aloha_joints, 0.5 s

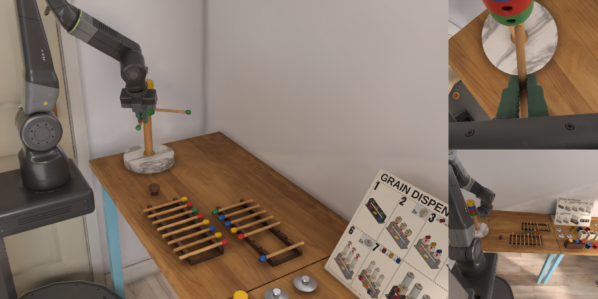R joints 1 11 114 29 45 -76, 394 15 219, 23 34 -91, 84 -55 0, 9. Torso joints 484. Camera -113 -1326 800, 48 76 -44, 85 -52 2
[0.012, 0.197, 1.981, 0.501, 0.792, -1.327, 0.08, 0.484]

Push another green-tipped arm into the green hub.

[-0.031, 0.192, 1.999, 0.498, 0.764, -1.282, 0.00, 0.484]
